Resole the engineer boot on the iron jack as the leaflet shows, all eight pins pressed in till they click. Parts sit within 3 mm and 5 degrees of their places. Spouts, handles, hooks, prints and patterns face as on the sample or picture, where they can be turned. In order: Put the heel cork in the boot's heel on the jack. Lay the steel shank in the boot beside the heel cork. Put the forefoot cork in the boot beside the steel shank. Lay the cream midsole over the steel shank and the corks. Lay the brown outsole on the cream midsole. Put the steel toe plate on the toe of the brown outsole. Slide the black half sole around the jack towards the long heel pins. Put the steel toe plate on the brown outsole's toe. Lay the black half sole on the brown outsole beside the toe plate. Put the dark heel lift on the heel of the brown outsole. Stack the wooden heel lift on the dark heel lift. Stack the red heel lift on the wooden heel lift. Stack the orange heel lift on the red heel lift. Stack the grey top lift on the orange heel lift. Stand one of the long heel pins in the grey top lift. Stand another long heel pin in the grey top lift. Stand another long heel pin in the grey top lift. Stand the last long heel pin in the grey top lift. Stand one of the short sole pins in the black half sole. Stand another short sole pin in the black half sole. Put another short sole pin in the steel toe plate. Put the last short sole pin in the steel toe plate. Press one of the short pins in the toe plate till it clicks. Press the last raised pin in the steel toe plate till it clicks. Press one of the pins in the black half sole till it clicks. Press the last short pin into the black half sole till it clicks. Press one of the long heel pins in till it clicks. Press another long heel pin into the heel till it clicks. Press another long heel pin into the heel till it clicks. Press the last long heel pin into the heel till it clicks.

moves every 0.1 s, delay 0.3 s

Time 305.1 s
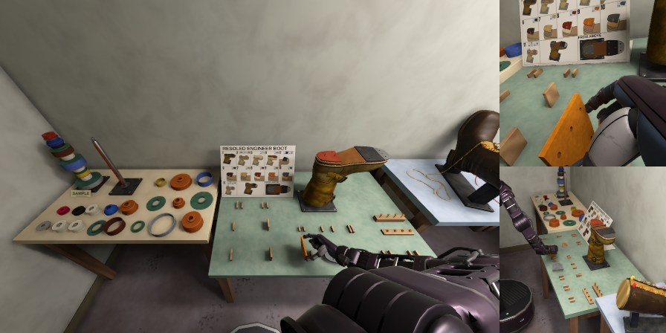C541 R552666316419558502502500600048t511498604i512580605m505538553r492535547l482535543e598583265

R516504500500500514500
R511503500500500510500
R504501500500500505500
hold
hold
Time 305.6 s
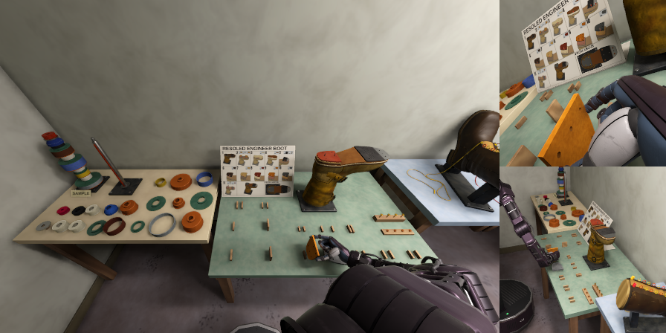C541 R561667316404529502502500600048t511498604i512580605m505538553r492535547l482535543e590598266

hold
R501504500
R501509500
R499510500
R497508500
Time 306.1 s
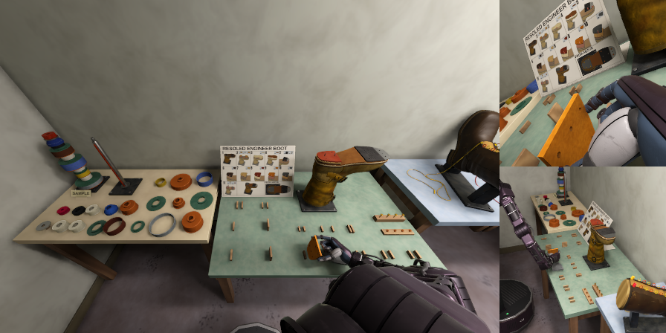C541 R562667316403525502502500600048t511498604i512580605m505538553r492535547l482535543e587601266

R497506500
R497505500
hold
hold
hold
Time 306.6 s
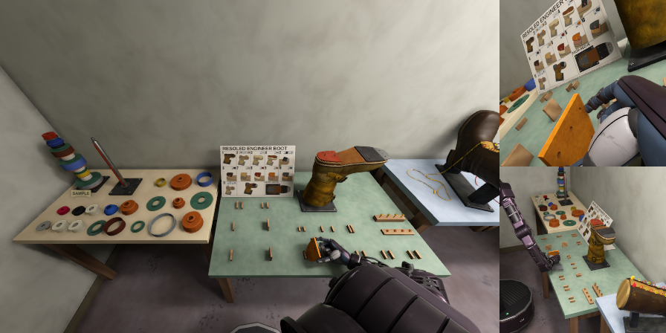C541 R563671317403525502502500600048t511498604i512580605m505538553r492535547l482535543e582607267

hold
hold
hold
R499498500
hold
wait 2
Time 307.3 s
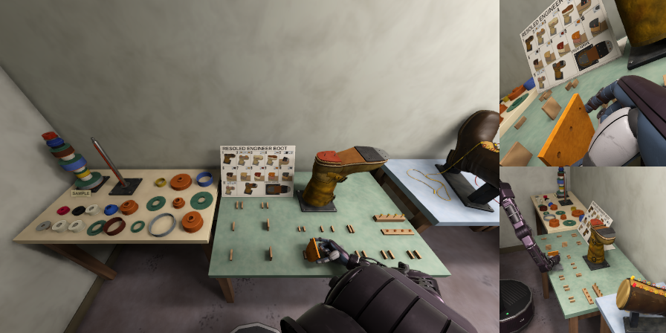C541 R562672317403525502502500600048t511498604i512580605m505538553r492535547l482535543e581608267

Rt500505501i501495501
R499500499t500499500i500499500
Rt500498500i500502500
Rt500496500i499504500
Rt501493499i500508499m500499502r500500501l500500501
Rm500500505l501498502
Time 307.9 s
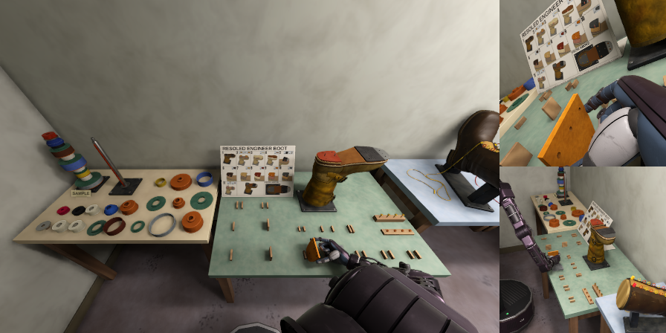C541 R562672316403525502502500600049t510497604i513580606m505538553r492535547l482535543e581608267

Rt502497499m500500505r500499505l500498504
Rm500500505r500499504l500499503
Rm500500505l500500502
Rm500499504r500500502l500500501
Rl500500501
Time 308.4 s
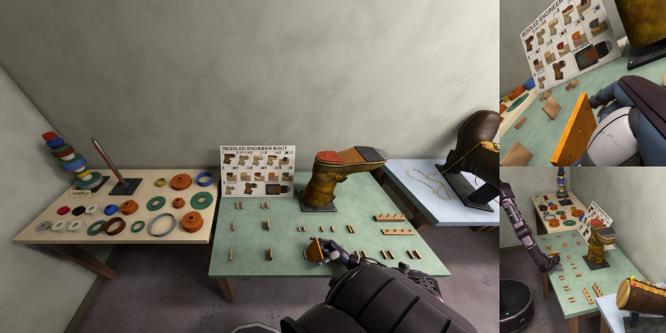C541 R562672316403525502502500600059t511490603i512587605m505537557r492535549l482533545e581608267

Rm500500501r500500502l500500501
Rl500500501
Rr500500502l500500502
hold
hold
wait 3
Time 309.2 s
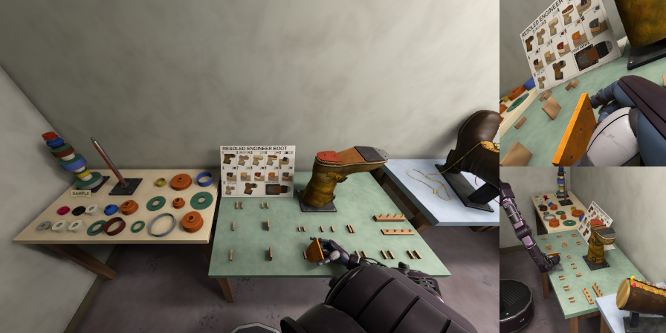C541 R562672316403525502502500600059t512490603i512587604m505537562r492534555l482533549e581608267

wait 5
R502499500
R508498500500500498500
R513497500500500496500
R515496500500499495500
R515495500500499493500
R514493500500500491500
R513491499500500489500
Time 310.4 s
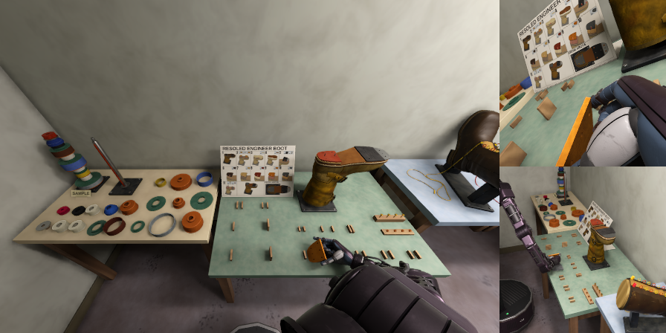C541 R567672316404528502502500600059t512490603i512587604m505537562r492534555l482533550e581608268

R512490500500500487500
R509492500500500490500
R503496500500500495500
hold
hold
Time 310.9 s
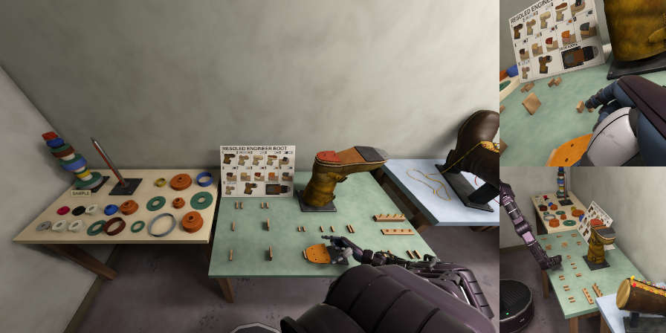C541 R574669316411545501501500600059t512490603i512587604m505537562r492534555l482533550e590597267

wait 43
B500499499
B503494490
B508486473
B513476456
B515470445
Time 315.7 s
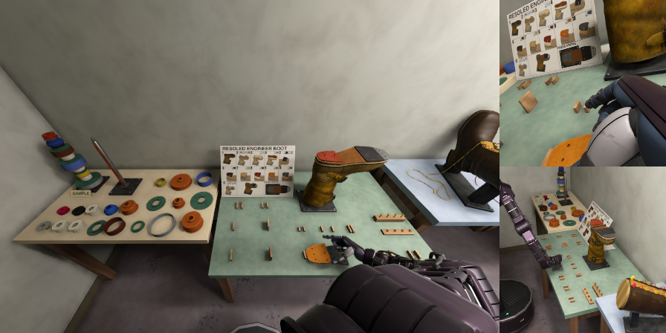C541 R575668316412547501501500600059t512490603i512587604m505537562r492534555l482533550e592594267

B516467441
B515469444
B513475453
B508484470
B503494488
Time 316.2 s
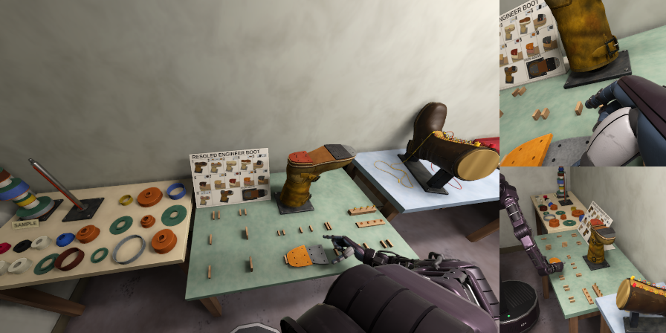C541 R575668316412547501501500600059t512490603i512587604m505537562r492534555l482533550e592594266

hold
hold
hold
hold
hold
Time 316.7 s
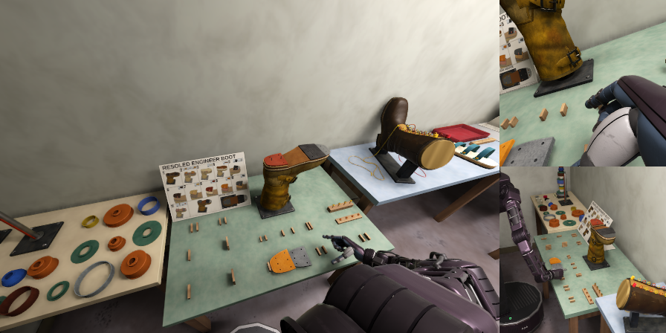C541 R574668316412547501501500600059t512490603i512587604m505537562r492534555l482533550e592593266

R499499500
hold
hold
hold
hold
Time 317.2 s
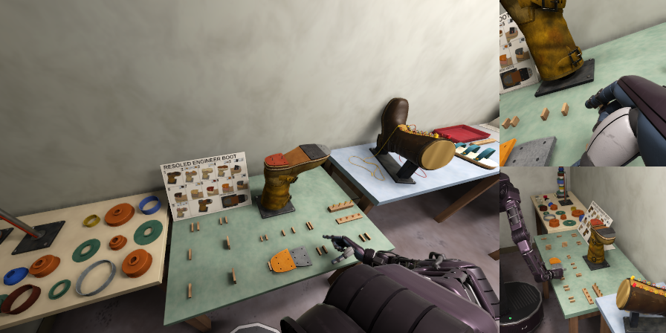C541 R575668316412547501501500600059t512490603i512587604m505537562r492534555l482533550e592594267

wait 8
Ri501502499m500500503
Ri504502500m499504519
Ri506502500m499524537
Ri506502500m500546538
Rm501544523
Ri502501500m501533507
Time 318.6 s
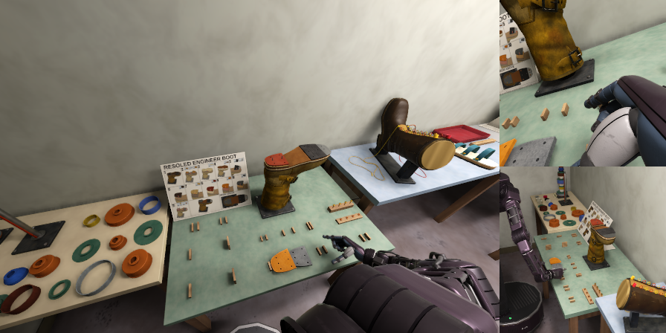C541 R575668316412547501501500600060t512490603i515587605m505537574r492534555l482533550e592594267

hold
hold
hold
hold
hold
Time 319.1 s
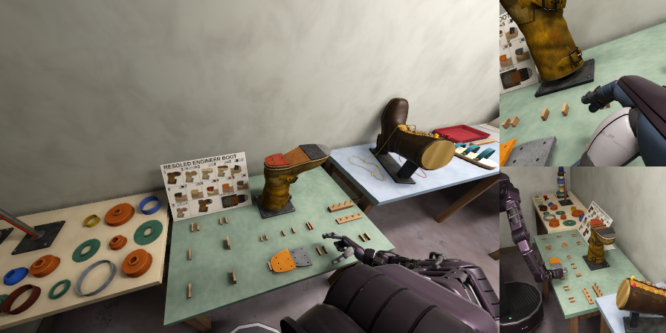C541 R575668316412547501501500600081t512490603i520589604m505588606r492534555l482533550e592594267

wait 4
R490501502501499496500
R481504504501498492500
R474504505502497487500
R471503505503496484500
R470502503503496483500
R471500501502496482500
R473498499502495481500
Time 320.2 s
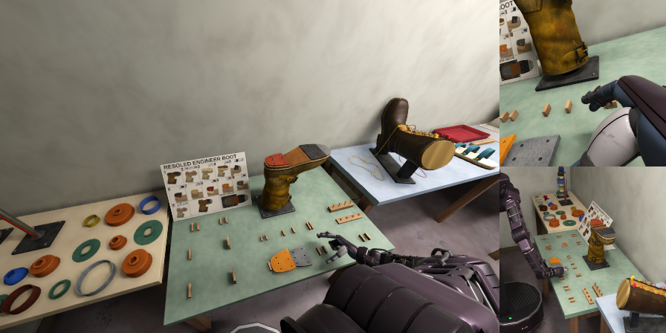C541 R569670318417556500498498600081t512490603i520589604m505589606r492534555l482533550e594589267

R474497497502495481500
R475497496503495482500
R476497494502495482500
R478497494502495482500
R479496493502495481500
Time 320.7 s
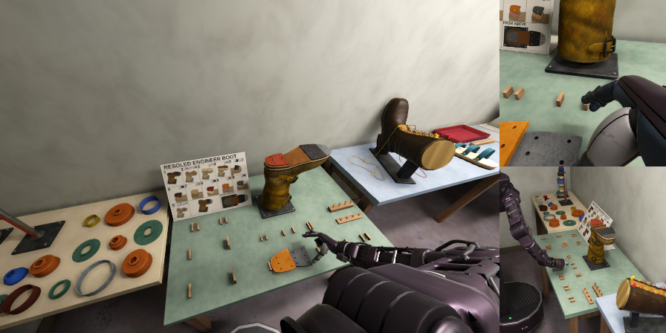C541 R555671318439580497489496599081t512490603i520589604m505589606r492534555l482533550e598581266

R479497494502496481500
R479497494502496481500
R479498493502496481500
R478498492502496481500
R477498491502496481500
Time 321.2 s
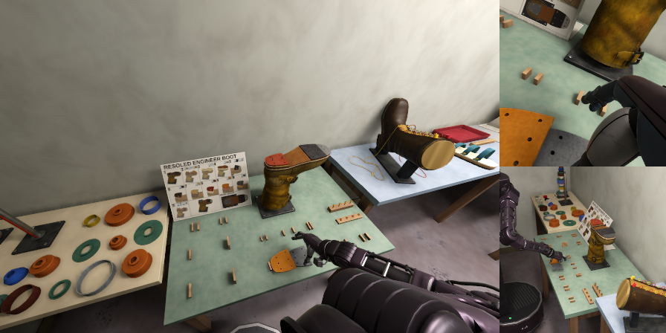C541 R545670315469595496480497598081t512490603i520589604m505589606r492534555l482533550e596592249

R476499491502497482500
R476499491502497485500
R478500491501497488500
R486506494500498492500
R493511497500499496500
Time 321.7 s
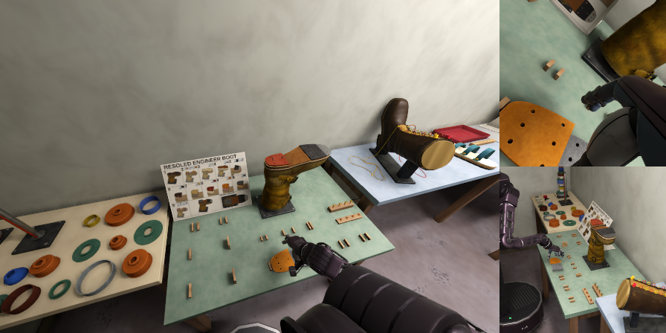C541 R535669312502600499473502596081t512490603i520589604m505589606r492534555l482533550e585606243

R497509499
hold
hold
hold
hold
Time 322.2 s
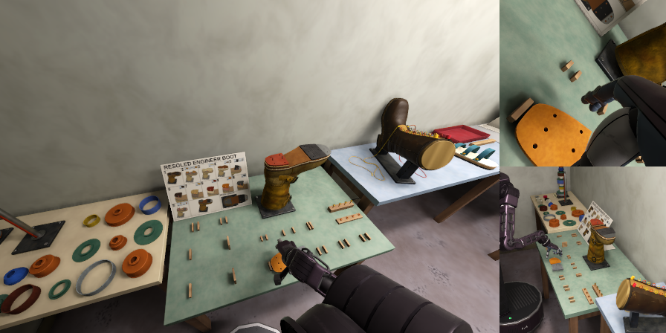C541 R529672309515599500471504595081t512490603i520589604m505589606r492534555l482533550e579613242

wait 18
R499507500501500499500
R499514501502501499500
R499518501503501498500
R499517500
R499514500
R499509500
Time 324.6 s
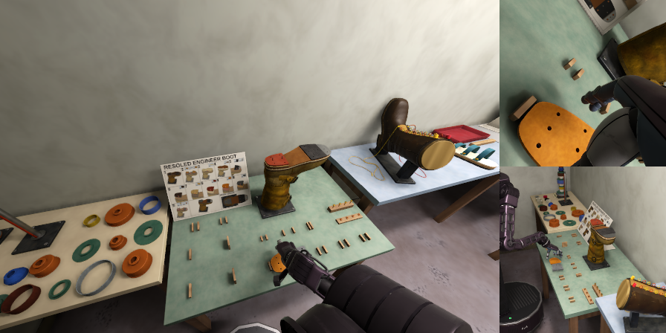C541 R529674309515599501471503596081t512490603i520589604m505589606r492534555l482533550e577614241

R499505500
hold
hold
hold
hold
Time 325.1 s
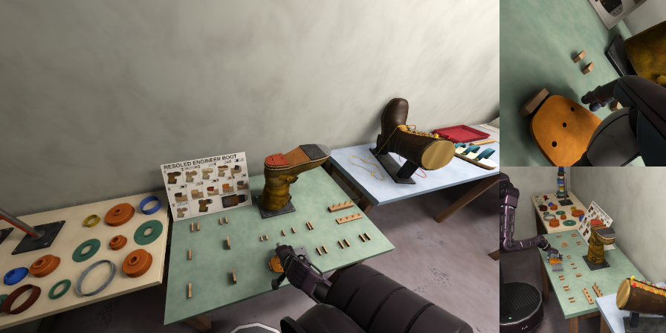C541 R529681309516599503471502596081t512490603i520589604m505589606r492534555l482533550e574617240

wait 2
Rt500503501i500498501m500498500
Rt500517502i500488501m500489500
Rt500516501m500489500
Ri500489500m500489500
Rt500499500i500502500m501500500
Rt500506501i500500501m500498500r500500499
Rt500512501i499497501m500495500r500500497l501500498
Rt500515501i499494501m500493500
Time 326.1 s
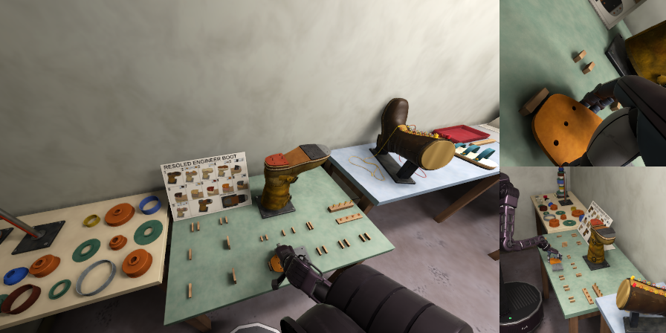C541 R529681309516599503471502596068t513500604i520579605m505581605r492534555l482533550e574617240

Rt500515501i499492501m500491500
Rt500514500r499500498l501500498
Rr499500498
Ri500493500r500500498l500500498
hold
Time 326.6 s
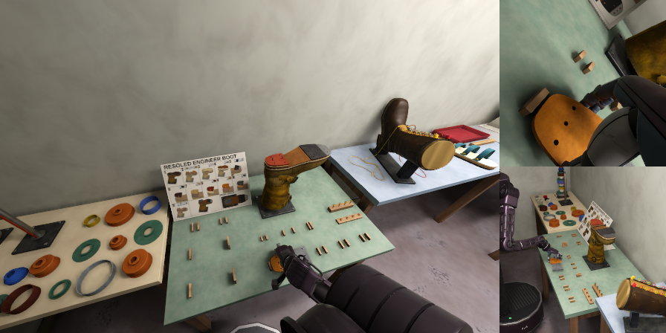C541 R529681309516599503471502596067t513501605i520580606m505582606r492534552l483533547e574617240

Rr500500498l500500498
R499499500
R499498500
R499495500i500494501r500501498l500501499
R500491500
R500483501
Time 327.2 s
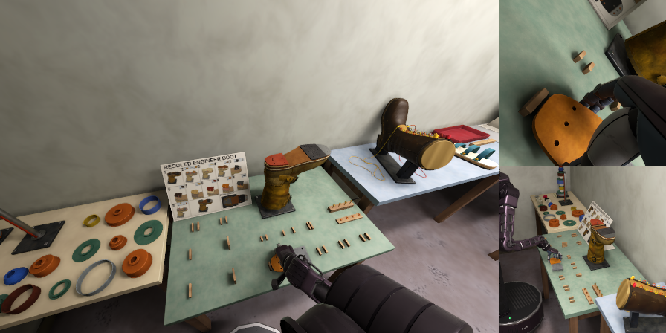C541 R529681309516599503471502596067t512501605i520579605m505581606r492534549l482533544e574617240

R501471503500500501500
R503461507500500502500
R507454515500500503500e524480519
R511452521500500505500e527475525
R512452525500500507500e526471525
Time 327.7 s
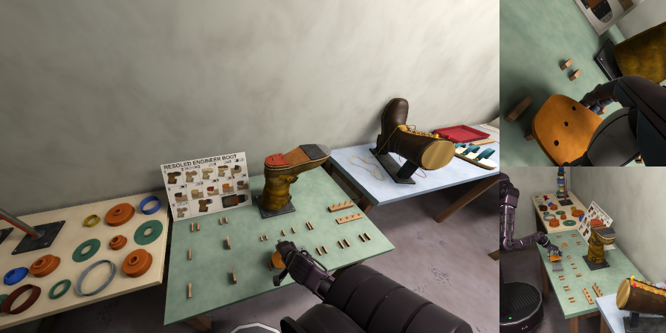C541 R530671310515599503471501596067t513501605i520579606m505581606r492535548l482534544e577614241

R512452527500500509500e524469523
R510451527500500509500e521469522
R509451526500501509500e518471520
R507451526500501508500
R505452526500500507500
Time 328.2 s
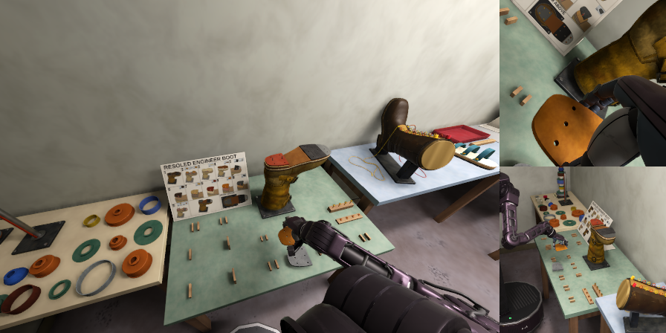C541 R535646322503600503471498596067t513501605i520579606m505581606r492535548l482534544e590601251

R503452527500500506500
R501452528500501504500
R498453530t501515501m499491500r500501499l500501499
R495455532499501500500
R492456535499501498500
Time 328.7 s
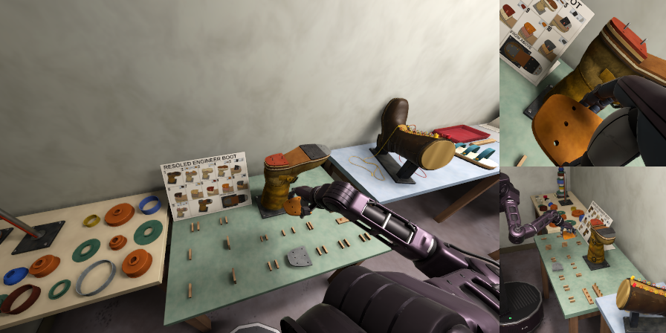C541 R539621336490599503473494596067t512501605i520579606m505581606r492535548l482534544e596588263

R489460538499502497500
R486467542499502496500
R483474546499501495500
R482483549500501495500e468426540
R480495549500501496500e459444537
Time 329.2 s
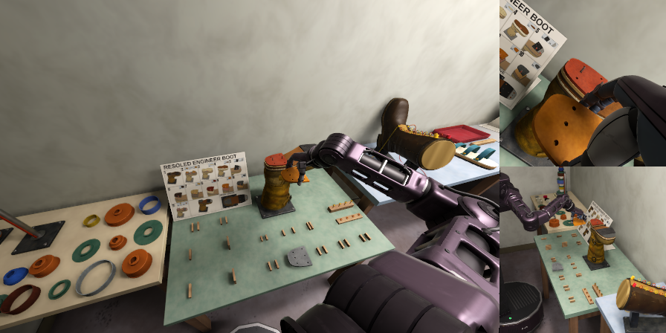C541 R535599354492600501475497597066t513501605i520579606m505581606r492536547l482535543e595570283

R480508545500500497500e456466535
R484515539
R490518524
R496516510
R500510502
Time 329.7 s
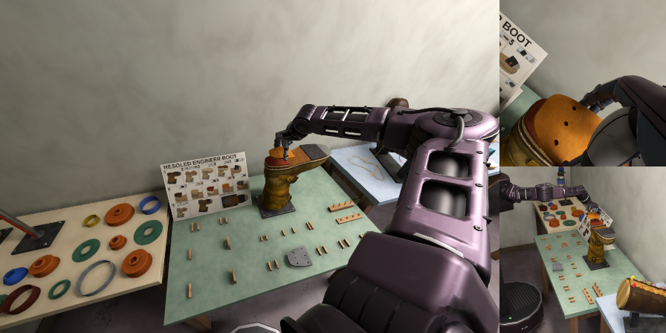C541 R527595378500600500476500597066t513501605i520579606m505581606r492536547l482535543e578537304

hold
hold
hold
hold
R500500498
R500500497t499515500m501491500
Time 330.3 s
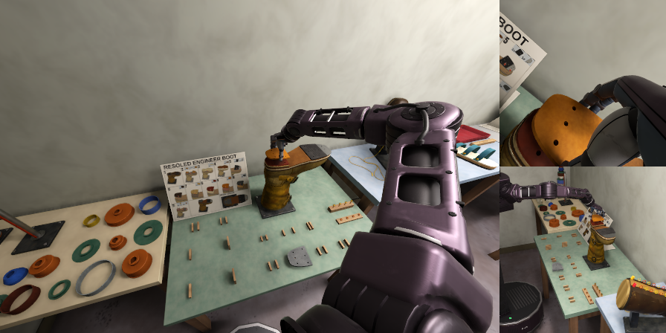C541 R525600383500600500476500597066t513501605i520579606m505581606r492536547l482535543e571536309

hold
hold
hold
R499506498500500498500
R499512497499501497500
R498513497499501497500
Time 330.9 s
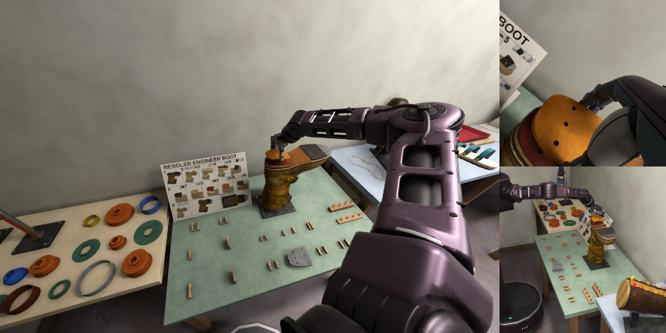C541 R525601383500600500476500597066t512501605i520579606m506581606r492536547l482535543e571536309

R499510498
R500506498t501514500i499494501m499491500
hold
hold
hold
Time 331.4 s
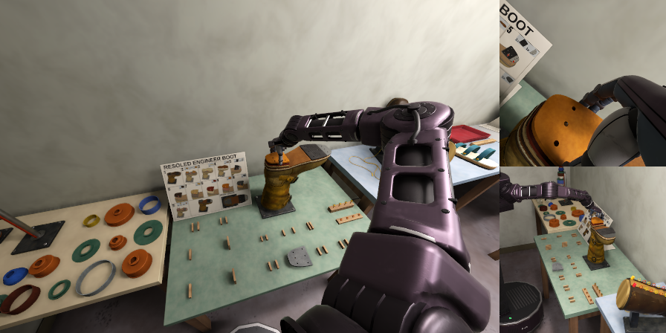C541 R525605382503600499477501597066t512501605i520579606m506581606r492536547l482535543e569537310

Rt501507500i500497500m500495500
Rt499500500i501500500m501500500
Rt500498500i500502500m500502500
Rt500496500i500501501m500504500
Rt500491499i499506499m500507500r500500501l500500501
R499499499i500507499m500506500r500499505l501498502
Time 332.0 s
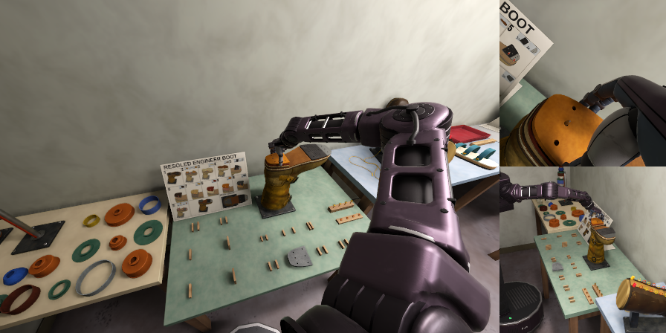C541 R525606382503600499477501597068t512501605i520580606m505582605r492536547l482535543e569537310

Ri500505499m500503500r500499504l500498504
Rl500499503
Rt500499500r500498503l500500502
Ri500501500r500498503l500501503
hold
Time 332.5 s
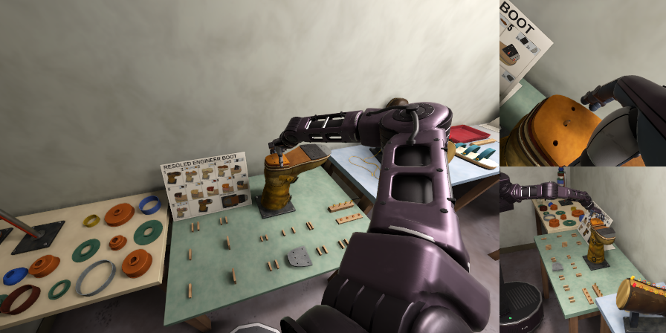C541 R525606382503600499477502597081t512491604i520588605m505589606r492535550l482533545e569537311

Rr500501503l501499503
R499493499
R499482499
R499476496
R499477491
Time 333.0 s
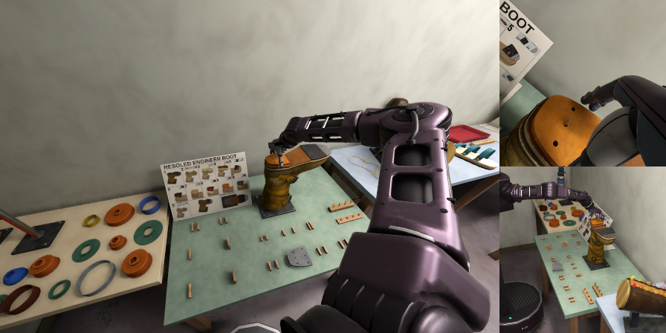C541 R525606382503600499477502597081t512490603i520588605m505589606r492533554l482534549e569537311

R500480480
R500483465500501501500
R500490453499502502500
R501498446498502502500
R503510447498502501500
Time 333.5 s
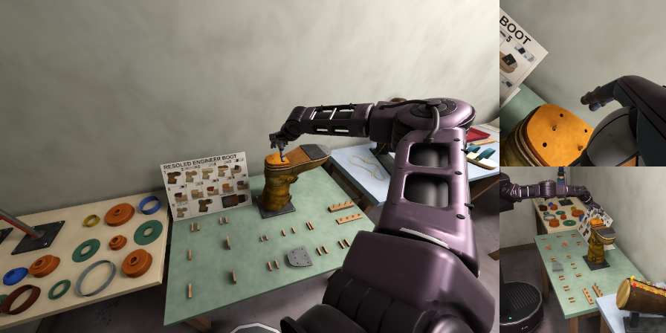C541 R525596378503600499477501597081t512490603i520588605m505589606r492534556l483533550e573534307

R504523450498501501500
R506533456497501502500
R509540463497502502500
R510546468e515550474
R511548472e511541473
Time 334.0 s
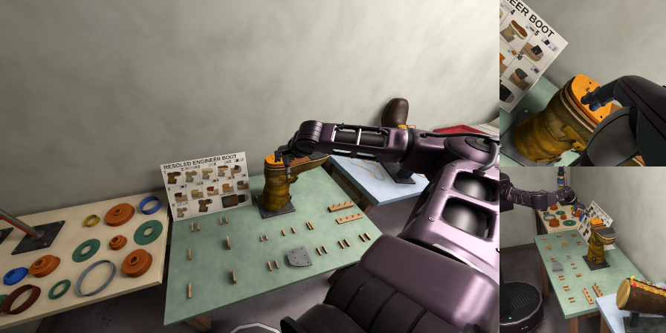C541 R526598353500600498480502598081t512490603i520588605m505589606r492534556l483533550e588547295

R512550475e510537470
R513550477e508533469
R513550478501500500500e506529469
R514549478
R515550477501500499500
